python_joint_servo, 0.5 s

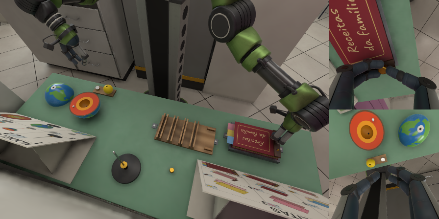R joints -2 -15 124 41 -103 103, 353 -142 193, 0 0 -100, 0 -100 0, 17, tips 0 -18 145, 12 16 146, -12 16 146. L joints 64 20 58 -35 -87 -73, 247 678 45, 7 -1 -100, -97 24 -7, 6, tips 0 11 127, 12 -9 129, -12 -14 130. Torso joints 835. Base. Camera 684 418 653, -49 -26 -83, -45 89 -1
right.servo_j([-0.030, -0.270, 2.156, 0.720, -1.794, 1.801])
right.gripper.move(0.017)
right.move_thumb(0.000, -0.018, 0.145)
right.move_index(0.012, 0.016, 0.146)
right.move_middle(-0.012, 0.016, 0.146)
left.servo_j([1.110, 0.356, 1.010, -0.613, -1.525, -1.275])
left.gripper.move(0.006)
left.move_thumb(0.000, 0.011, 0.127)
left.move_index(0.012, -0.009, 0.129)
left.move_middle(-0.012, -0.014, 0.130)
torso.move(0.835)
base.move(0.000, 0.000, 0.000)

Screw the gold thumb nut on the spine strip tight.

right.servo_j([-0.031, -0.269, 2.156, 0.719, -1.794, 1.802])
right.move_index(0.012, 0.017, 0.146)
right.move_middle(-0.012, 0.017, 0.147)
left.servo_j([1.105, 0.354, 1.007, -0.623, -1.512, -1.300])
left.gripper.move(0.000)
left.move_thumb(0.000, 0.000, 0.120)
left.move_index(0.012, -0.002, 0.126)
left.move_middle(-0.012, -0.003, 0.124)
